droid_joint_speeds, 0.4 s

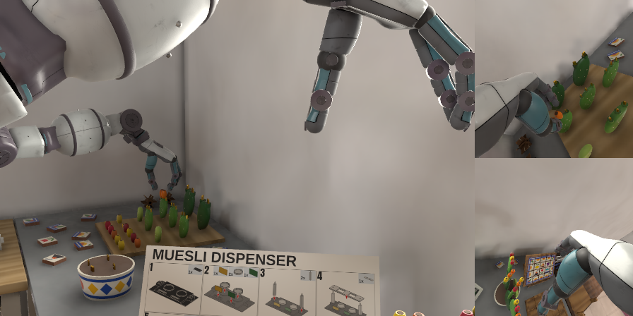R joints 71 69 -32 92 47 -91 42, 697 -651 560, 8 -6 -99, 80 -59 10, 119, tips 21 -14 152, 30 130 154, 6 130 155. L joints 41 45 -5 61 56 -64 -32, 747 674 144, 0 5 -100, -98 18 1, 32, tips 21 -32 154, 34 -83 154, 9 -85 154. Torso joints 558. Camera 363 -1115 629, 34 92 -21, 94 -35 1

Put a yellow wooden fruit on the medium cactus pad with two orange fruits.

[0.00, 0.00, 0.00, 0.00, 0.00, 0.00, 0.00, 0.00, 0.000, 0.000, 0.000, 0.000, 0.000, 0.000, 0.000, 0.000, 0.000, -0.33, 0.14, 0.17, 0.38, 0.03, -0.04, 0.27, 0.72, 0.000, 0.000, 0.000, 0.000, 0.000, 0.000, 0.000, 0.000, 0.000, 0.000]
